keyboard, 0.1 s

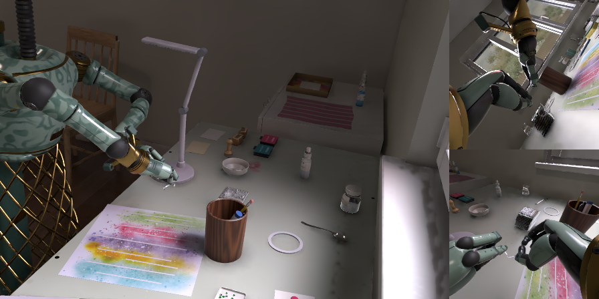R -114 628 1104, 4 77 63, 98 9 -18, 0, tips 15 32 90, 16 48 91, 6 37 56. L -124 627 1141, 74 57 -36, -35 78 52, 0, tips 10 -33 105, 16 -41 105, 5 -37 62. Camera 1478, 4 43 90, 100 -8 0

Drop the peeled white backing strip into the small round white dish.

R> z7 thumb 0 1 -2 middle -1 0 2
